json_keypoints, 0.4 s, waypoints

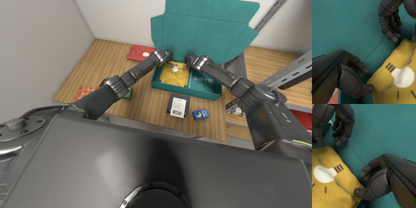R 691 -96 882, 28 8 -96, 92 28 29, 25, tips 12 21 105, 18 58 105, 3 58 105, -10 58 102, -24 60 92. L 700 21 882, 28 -9 -95, -91 28 -30, 25, tips 13 -21 105, 18 -58 105, 3 -58 105, -11 -58 102, -24 -60 92. Base. Camera 114 10 1434, 40 7 -91, 18 -98 0
{"right": {"points": [657.3, -106.0, 996.6, 670.6, -102.1, 875.4, 711.5, -89.8, 888.4], "thumb": [12.4, 20.9, 104.9], "index": [17.5, 58.3, 105.3], "middle": [3.0, 58.1, 105.5], "ring": [-10.4, 58.2, 102.2], "little": [-23.5, 59.8, 91.8]}, "left": {"points": [665.9, 31.6, 996.9, 679.6, 27.4, 875.7, 720.4, 15.0, 888.9], "thumb": [12.7, -20.6, 104.6], "index": [17.6, -57.9, 105.4], "middle": [3.4, -57.7, 105.3], "ring": [-10.7, -58.4, 102.3], "little": [-23.6, -59.6, 91.9]}, "base": [0.0, 0.0, 0.000]}

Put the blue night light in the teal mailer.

{"right": {"points": [648.4, -107.7, 1115.3, 666.6, -103.0, 994.6, 707.7, -91.1, 1009.9], "thumb": [12.6, 20.2, 105.0], "index": [17.4, 58.6, 105.3], "middle": [3.0, 58.2, 105.5], "ring": [-10.4, 58.5, 102.3], "little": [-23.5, 59.3, 91.8]}, "left": {"points": [655.2, 34.8, 1116.3, 674.2, 29.2, 995.8, 714.7, 17.0, 1011.2], "thumb": [12.6, -20.2, 104.6], "index": [17.6, -57.8, 105.4], "middle": [3.4, -58.4, 105.4], "ring": [-10.4, -57.7, 101.6], "little": [-23.6, -59.8, 91.9]}, "base": [-0.1, 0.0, 0.000]}
